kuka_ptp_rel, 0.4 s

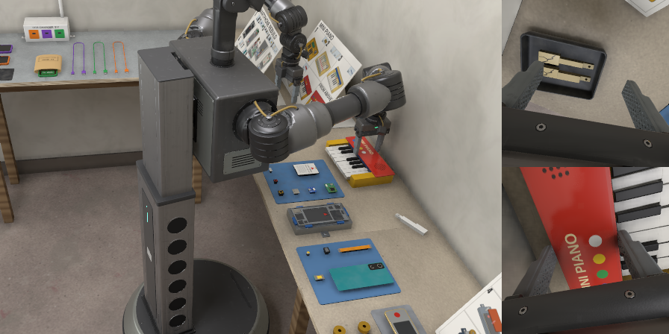R joints 100 -1 -116 66 -69 19 78, 600 -50 46, 0 0 -100, -99 15 0, 73. L joints 119 38 -118 126 -69 13 0, 438 264 130, 0 0 -100, 10 -99 0, 94. Torso joints 683. Base. Camera -508 -1200 1071, 40 70 -60, 90 -44 8

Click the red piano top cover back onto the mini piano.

R: PTP_REL {A1 0.02, A2 0.00, A3 0.03, A4 -0.06, A5 -0.05, A6 0.05, A7 -0.07}
R: GRIP(63.0)
L: PTP_REL {A1 -0.08, A2 -0.04, A3 -0.03, A4 -0.06, A5 0.03, A6 -0.06, A7 -0.03}
